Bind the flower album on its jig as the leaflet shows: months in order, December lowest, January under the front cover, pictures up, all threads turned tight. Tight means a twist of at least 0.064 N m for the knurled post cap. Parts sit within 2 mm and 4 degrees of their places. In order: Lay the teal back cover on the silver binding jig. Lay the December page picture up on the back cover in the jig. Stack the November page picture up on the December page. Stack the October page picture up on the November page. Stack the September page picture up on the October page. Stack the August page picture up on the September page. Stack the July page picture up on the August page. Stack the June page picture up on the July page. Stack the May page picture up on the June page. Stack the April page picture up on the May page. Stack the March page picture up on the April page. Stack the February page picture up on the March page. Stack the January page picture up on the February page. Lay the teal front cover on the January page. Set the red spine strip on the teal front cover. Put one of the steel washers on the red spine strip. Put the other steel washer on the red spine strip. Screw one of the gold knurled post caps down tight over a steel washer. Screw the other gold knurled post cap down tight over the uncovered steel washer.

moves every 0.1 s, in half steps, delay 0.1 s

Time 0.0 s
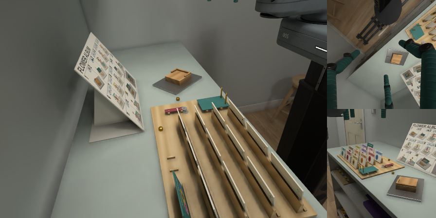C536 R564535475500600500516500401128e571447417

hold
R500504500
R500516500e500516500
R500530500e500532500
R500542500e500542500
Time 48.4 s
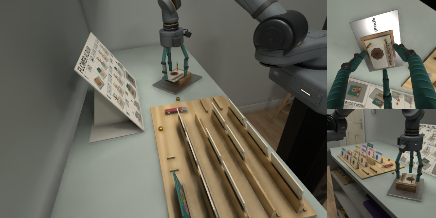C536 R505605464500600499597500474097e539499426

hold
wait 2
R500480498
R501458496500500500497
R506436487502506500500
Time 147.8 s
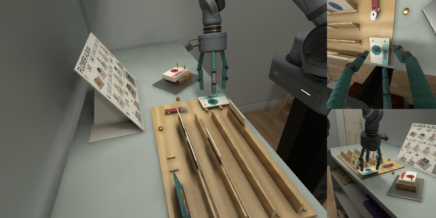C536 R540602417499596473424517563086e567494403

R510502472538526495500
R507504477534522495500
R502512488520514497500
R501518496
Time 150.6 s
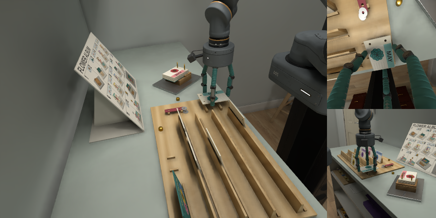C536 R541606412500600501439500579087e571488386

R502416500
R500420500
R500438500
R500458500
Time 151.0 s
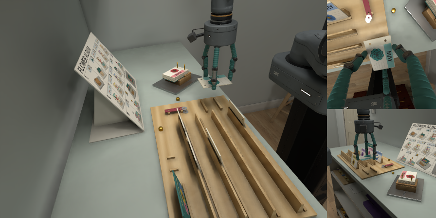C536 R541589412500600501439499579087e578481380

R500478500
hold
hold
hold
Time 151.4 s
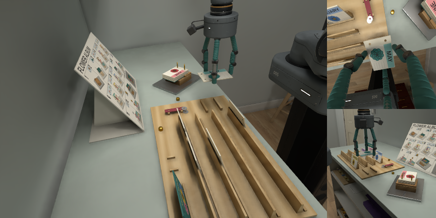C536 R541584412500600500439500579087e580480378

R493500509500480500500
R485500520500456500500
R478500531500438500500
R475500538500426500500
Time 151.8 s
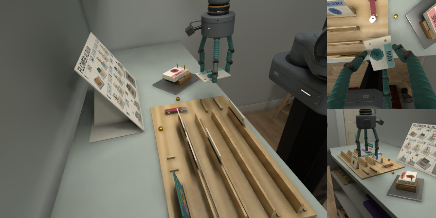C536 R539584415500600500423500564087e578480379

R473500540500418500500e477518527
R473500540500416502500
R473500540500418502500
R471500538500418500500
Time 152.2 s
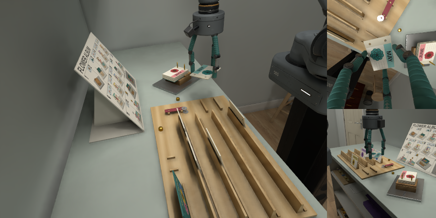C536 R533585423500600500400500508087e573484385

R471500540500416500500
R473500540500416502500
R475500540500418502500
R473500540500418500500
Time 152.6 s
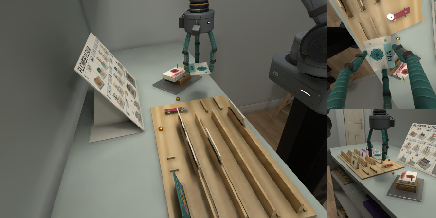C536 R527585432500600500415500447087e566486392

R471500540502416500500
R471500540502416500500
R473500538500418502500
R473500540500418502500
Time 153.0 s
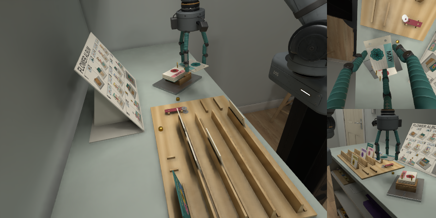C536 R521585441500600500463500407087e559489398

R473500540500416500500e474518532
R473500540500416500500e472520534
R473500538500418500500
R473500540500418502500
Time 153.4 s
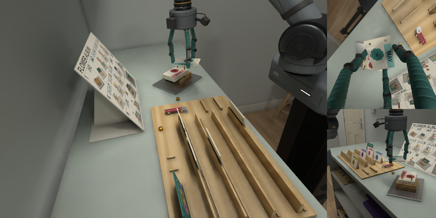C536 R515585451500600500532500405087e552493407

R473500540500416502500
R473500540500416502500
R473500540502418500500
R473504538502422500500
